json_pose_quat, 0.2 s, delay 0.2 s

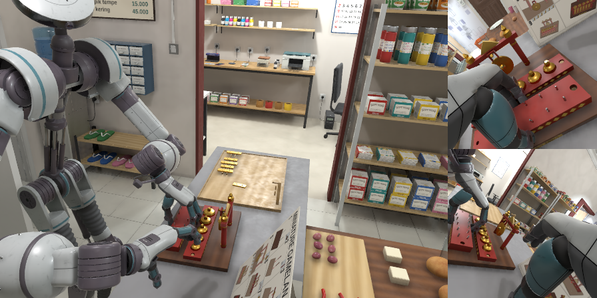R 620 -355 994, 22 43 -87, 37 79 49, 119, tips 21 -14 152, 30 130 154, 6 130 154. L 525 -94 905, 0 -1 -100, -100 -10 0, 52, tips 22 -22 153, 34 -94 155, 9 -94 154. Base. Camera 909 -969 1620, -24 88 -41, 96 28 4
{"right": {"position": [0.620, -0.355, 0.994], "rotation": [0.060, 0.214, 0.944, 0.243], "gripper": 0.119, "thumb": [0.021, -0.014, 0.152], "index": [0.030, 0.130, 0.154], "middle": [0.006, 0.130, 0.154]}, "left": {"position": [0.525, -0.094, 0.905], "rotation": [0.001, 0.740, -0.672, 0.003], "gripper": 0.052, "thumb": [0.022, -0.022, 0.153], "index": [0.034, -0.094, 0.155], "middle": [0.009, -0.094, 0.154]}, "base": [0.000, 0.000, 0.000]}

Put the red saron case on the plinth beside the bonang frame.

{"right": {"middle": [0.006, 0.130, 0.155]}, "left": {"position": [0.525, -0.094, 0.902], "rotation": [0.000, 0.741, -0.672, 0.004], "gripper": 0.037, "thumb": [0.024, -0.047, 0.148], "index": [0.033, -0.081, 0.152], "middle": [0.008, -0.082, 0.151]}}
